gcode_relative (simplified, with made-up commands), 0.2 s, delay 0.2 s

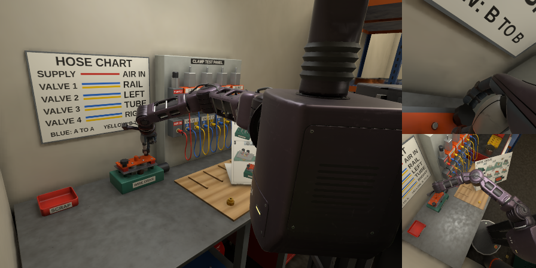R 478 -585 122, 0 1 -100, 16 -99 -1, 37, tips 13 14 105, 20 63 105, 6 64 106, -8 34 50, -18 35 44. Base. Camera 203 325 497, 4 -95 -30, -100 -5 4

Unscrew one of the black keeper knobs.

G91 G1 X0.7 Y0.5 Z-0.7 A-0.3 B0.1 C-2.3 S37.7
M100 (index) 0.0 0.9 0.0
M100 (little) -0.1 1.0 0.6
